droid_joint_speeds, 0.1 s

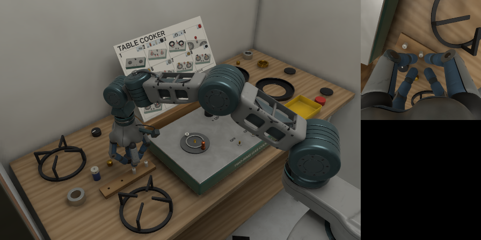R joints -1 -29 55 56 0 70 -45, 673 261 93, 0 0 -100, 26 97 0, 27, tips 0 -23 158, 23 0 158, 0 23 157, -23 0 158. Torso joints 587. Base. Camera 24 579 832, 60 -49 -64, -64 -76 -2

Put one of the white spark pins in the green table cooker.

[0.00, 0.00, 0.07, 0.01, 0.00, -0.09, 0.00, 0.83, 0.000, 0.000, 0.000, 0.000, 0.000, 0.000, 0.000, 0.000, 0.000, 0.000, 0.000, 0.000, -0.001, 0.000, 0.000, 0.00]
